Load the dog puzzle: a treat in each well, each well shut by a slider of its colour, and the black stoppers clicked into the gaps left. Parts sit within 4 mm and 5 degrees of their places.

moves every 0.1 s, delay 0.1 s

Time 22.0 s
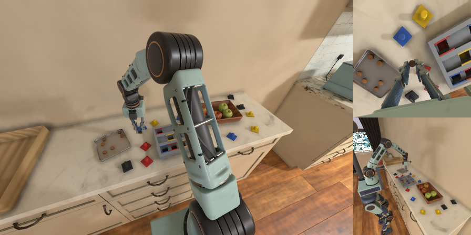C543 R457640376500600500599500512018e504523318

R554493513500485499500
R544498510500488500500
R530502507500492499500
R515506505500496499500
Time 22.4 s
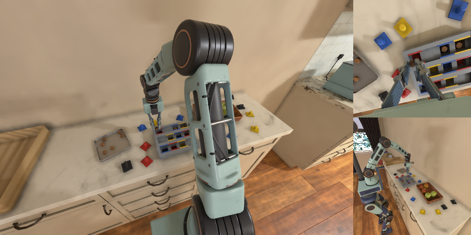C543 R475638380500600500596500528018e513521318

R505507502
R501505500
hold
hold
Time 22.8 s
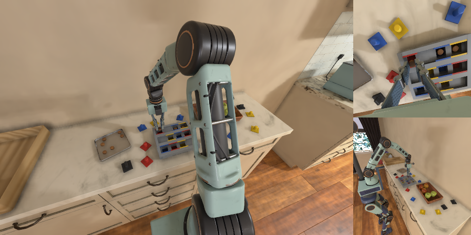C543 R477641381500600500595500530018e515521319

hold
R499507500
R499514500
R500517500
R500515500
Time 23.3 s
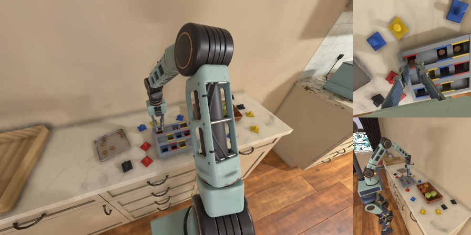C543 R477644381500600500595500530018e514522320

R500509500
R500505500
R500502500
hold
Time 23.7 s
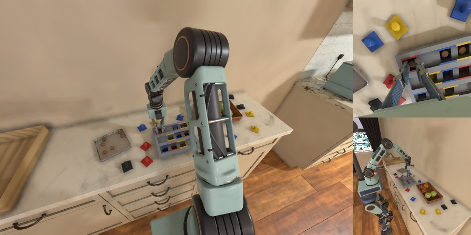C543 R477648381500600500595500530018e513524322

hold
R500500500500499500510
R500500500500499500506
hold
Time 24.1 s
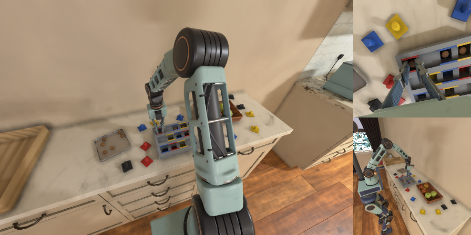C543 R477648381500600500595500531021e513524322

hold
R500494500
R500483500
R491478496500502500505
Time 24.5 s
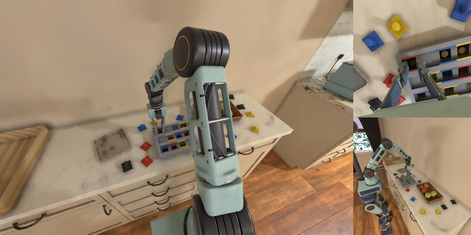C543 R477646381500600500595500531025e513524322

R475483490500503500500
R458490484500504499500
R447495479500506499500
R440498476500507500500
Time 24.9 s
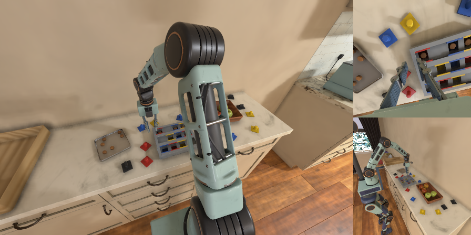C543 R464640376501600500597499526030e509521318

R438499475500507501500
R439499476500507501500
R440498476500507500500e470512499
R441498476499507500500
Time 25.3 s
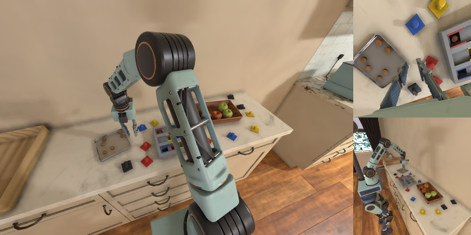C543 R437639366501600500599499515030e496524315

R444498478500507501500
R454501482500505501500
R466507487500503501500
R482511493500502501500
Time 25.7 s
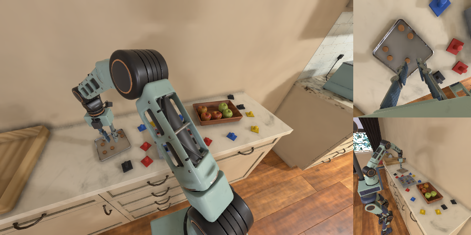C543 R414640356501600500600499506030e480532315

R493510497
R499506500
hold
R500501500
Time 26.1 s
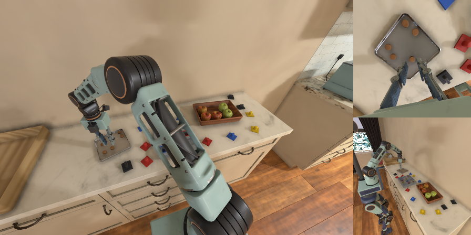C543 R412643356501600500600499505030e479534315

hold
hold
R500510500500498500500
R500520500500496500500
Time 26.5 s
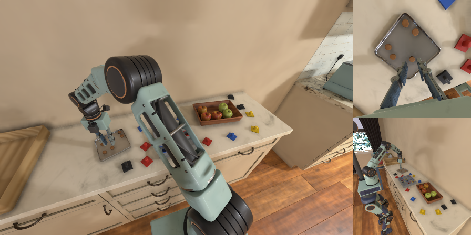C543 R412644356500600500600500507030e478534315

R500522500
R500517500
R501511500
R500504500501499500484
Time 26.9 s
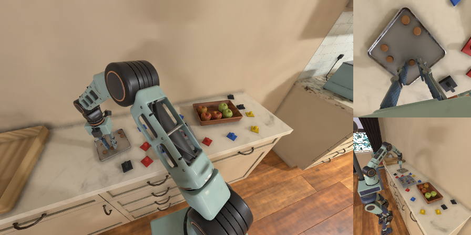C543 R412652356500600500600500509030e477537317

hold
R500500500500500500500
hold
R500500500
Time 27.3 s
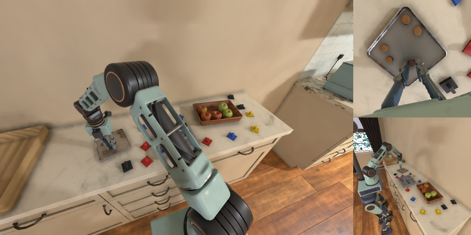C543 R412652356501600500600499509019e476537317

hold
R500498500500500500492
R502488501
R507479502
R525480504500498500500
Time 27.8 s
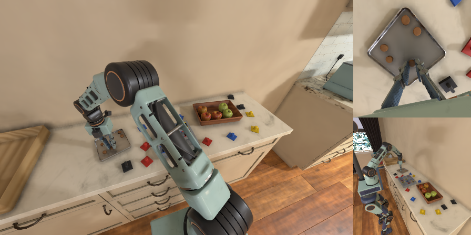C543 R413650356501600500600499509019e477536316

R543487508500497500500
R557490512499497500500
R564491514499497499500
R566492514500496499500
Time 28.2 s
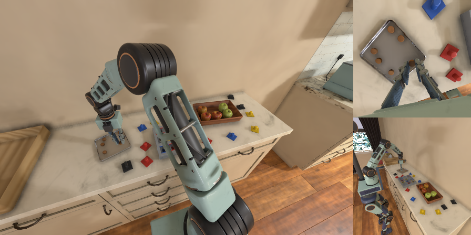C543 R429643359500600501599500513019e489527315

R567493514500496499500
R566494513499496499500
R567495514499496499500e535488496
R566496514500496499500e534490496
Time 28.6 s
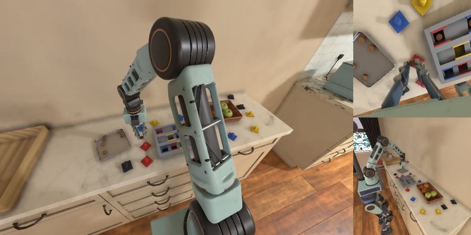C543 R458640365500600500598500519019e505518312

R566497514500496500500e530492494
R566497514500496499500e527494494
R566497514500496499500
R565496514500497499500
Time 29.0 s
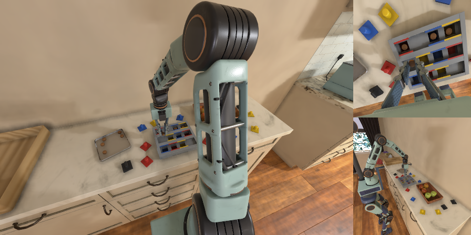C543 R487639370500600500597500525019e519514309

R561497513500497499500
R549500510500497499500
R536504507500498499500
R518507504500499499500
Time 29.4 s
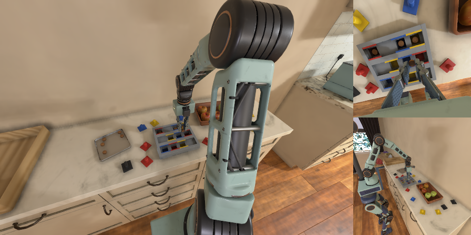C543 R515638376500600500595500530019e530514309

R506508501
R500506500
hold
hold
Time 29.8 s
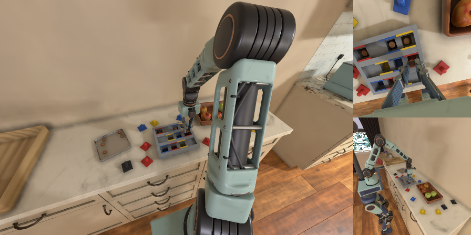C543 R518641376501600500595499531019e530515310

hold
R500506500
R500513500
R500516500
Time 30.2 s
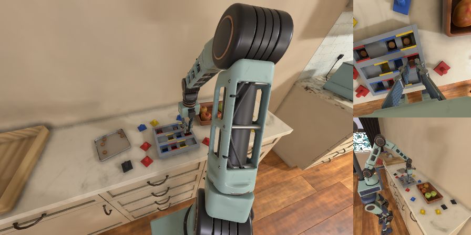C543 R518643376501600500595499531019e530515311

R500514500
R500510500
R500506500
hold
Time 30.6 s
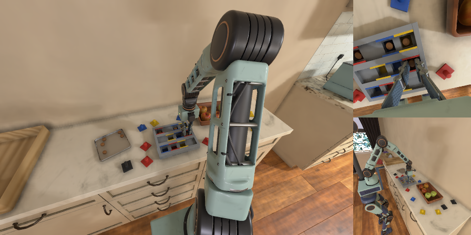C543 R518648376501600500595499531019e530517314

hold
hold
R500500500500500500510
R500500500500500500506
hold
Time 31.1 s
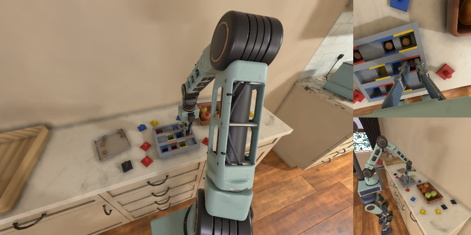C543 R518648376501600500595499531025e530518314

hold
R500494500
R500484500
R491479499500500500505
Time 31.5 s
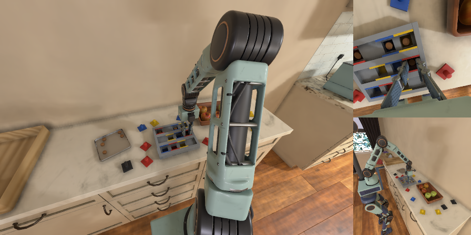C543 R518647376501600500595499531025e530517314

R475483499
R457490498
R445496497
R438498497
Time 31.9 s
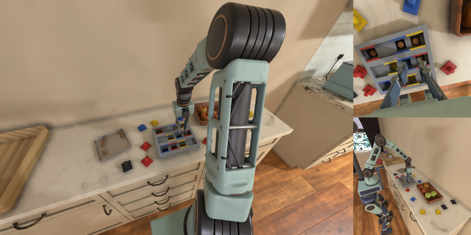C543 R508640376501600500595499531030e526515310

R436499497
R435500496
R436500496500500501500
R436499496
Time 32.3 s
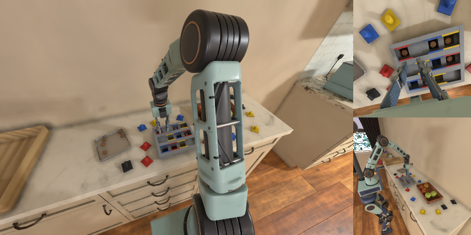C543 R480640375501600500595499531030e515518314

R435499497
R436499497e472516512
R436499496
R436499496
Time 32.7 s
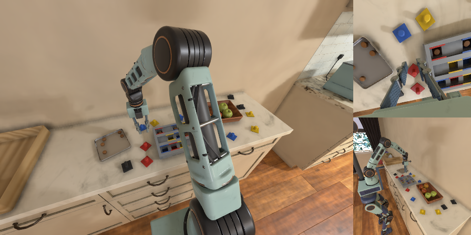C543 R452639373501600500595499531030e502524318

R435500496
R437500497
R438499497
R439499497
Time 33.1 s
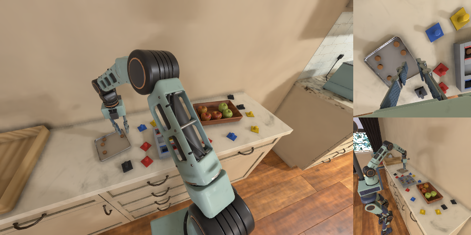C543 R421639372501600500595499530030e482538322

R441500497
R453503498
R467507498
R480510500
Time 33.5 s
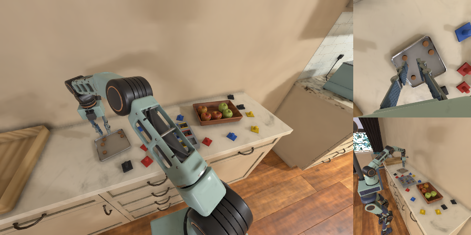C543 R400639371501600500595499530030e470551322

R492510501
R498507501
hold
R500500500
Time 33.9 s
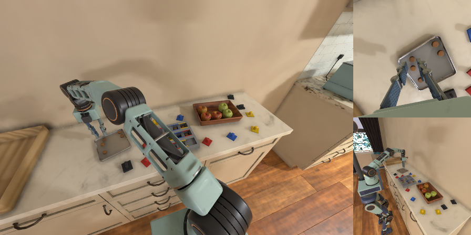C543 R395643371501600500595499530030e465557322

hold
hold
R501510500
R502520499
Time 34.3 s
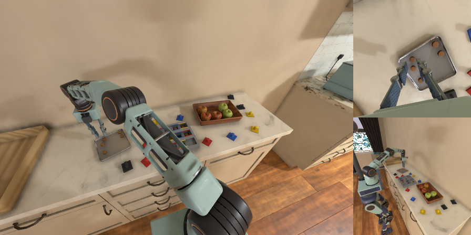C543 R394643371500600500595500531030e465557322

R501523499
R500518500
R500510500
R500504500500500500484
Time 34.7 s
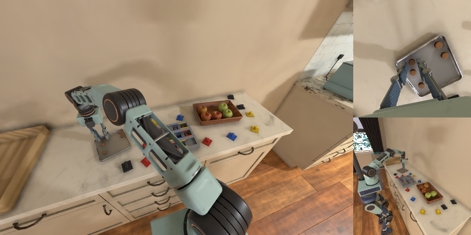C543 R395651370501600500595499531030e465559323

hold
hold
hold
hold
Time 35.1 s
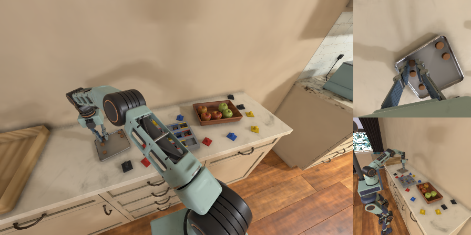C543 R395652371501600500595499531020e465559323

hold
R500498500500500500492
R501490500
R505481500
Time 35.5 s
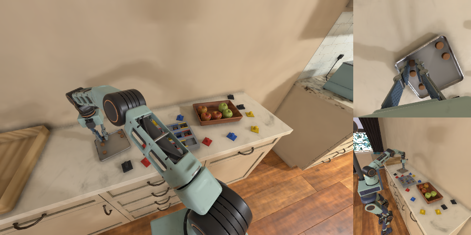C543 R395652370501600500595499531019e465559323

R521482500
R538487501
R553491502e539460503
R560493502e543461502
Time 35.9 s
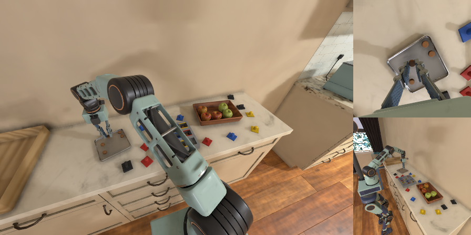C543 R410644371500600501595500531018e477543323

R563495502
R563494501
R563495501
R563494502
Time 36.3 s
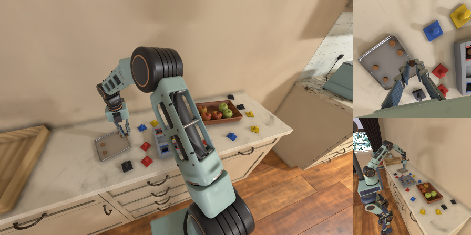C543 R437642371500600501595500531018e494528320

R563494502
R562495502
R562496502
R563496502
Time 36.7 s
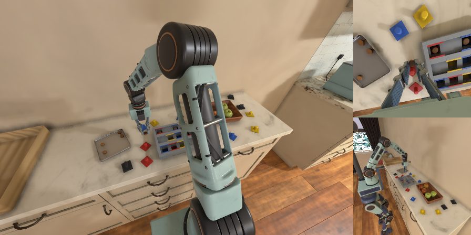C543 R461640372500600500595500531018e506521316

R564496502
R563496502
R559496502
R555497502
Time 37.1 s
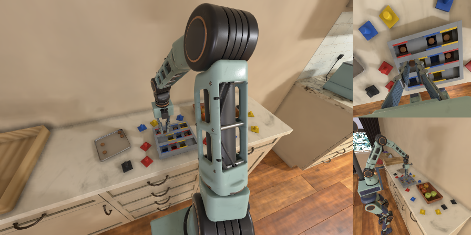C543 R489638372500600500595500531018e518515311

R543501501
R530505501
R516507501
R504507500
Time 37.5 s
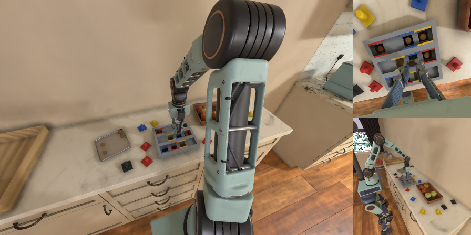C543 R506639373500600500595500531018e525513308

R500505500
hold
hold
hold
R499507500
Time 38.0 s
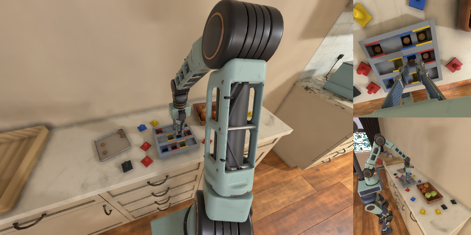C543 R506641373500600500595500531018e525514309

R499514500
R500516500
R500513500
R500509500
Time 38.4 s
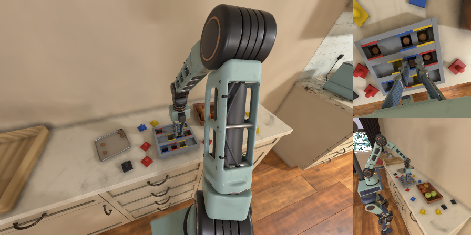C543 R506646373500600500595500531018e525516313

R500505500
R500502500
hold
hold
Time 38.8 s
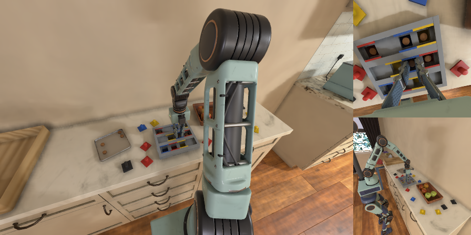C543 R506648373500600500595500531018e525517313

R500500500500500500510
R500500500500500500506
hold
hold
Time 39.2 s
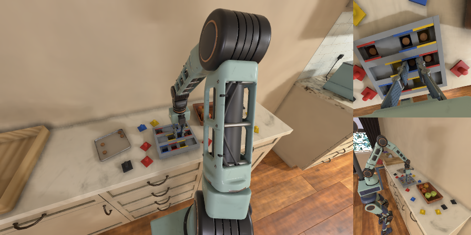C543 R506648373500600500595500531025e525517313

R500498500
R500489500
R497480499500500500505
R483480498500499500500e498494490
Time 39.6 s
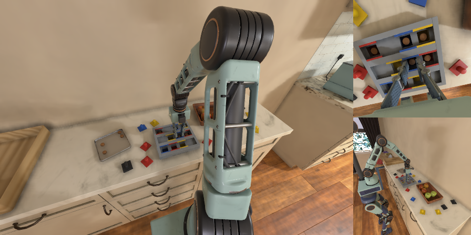C543 R506645373500600500595500531025e525516312

R466487496500498500500e492498496
R451493495500498500500
R441497494500497500500
R437499493500497500500
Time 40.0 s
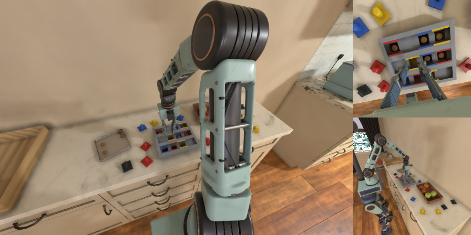C543 R489640371500600500594500533030e521515310

R435499493500497500500
R436500492500497500500
R435500492500497501500
R436499493500497501500
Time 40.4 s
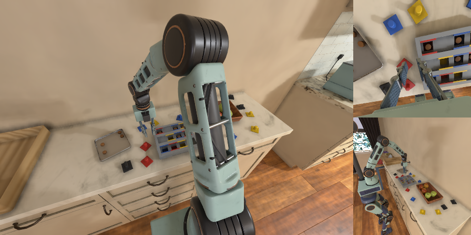C543 R458640368501600500593499538030e506520314

R436499493500497501500
R435499493500497501500
R436499493500497500500
R437499493500497500500
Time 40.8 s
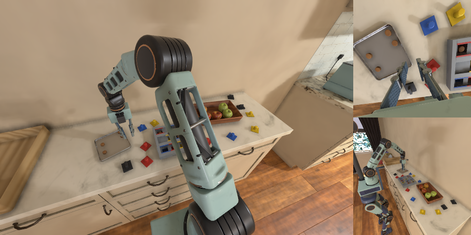C543 R433639365501600500591499542030e495526317

R436500493501497501500e465529506
R440500494501497501500
R447500494
R459504495500498501500
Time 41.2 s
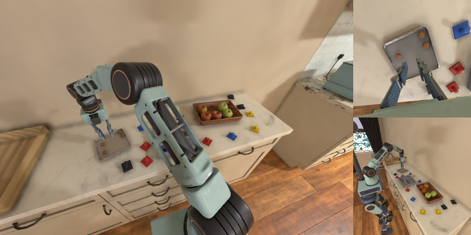C543 R406638362502600500589498545030e478539320

R472509497
R487511500
R496509500
hold
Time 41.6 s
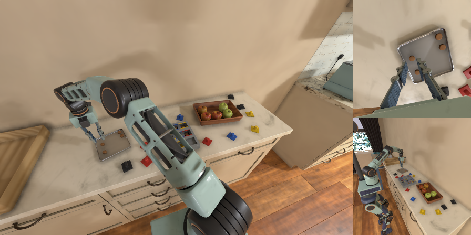C543 R396642361502600500588499547030e469549320

R501501501
hold
hold
R500510500500504500500
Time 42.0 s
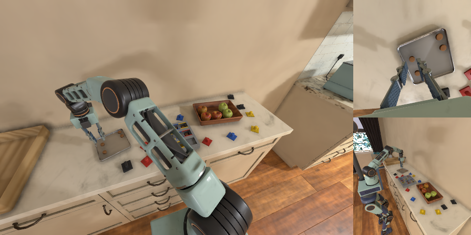C543 R396643361501600500588499547030e469549320

R500519500501508500500
R500522500500507500500
R500518500
R501511500
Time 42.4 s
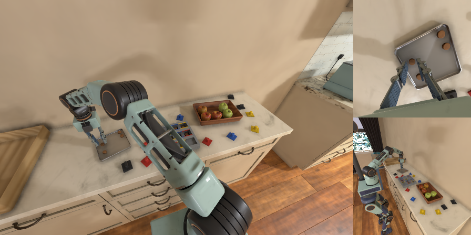C543 R396650362501600500592499539030e468551320

R500504500501500501484
hold
R500500500500500500500
hold
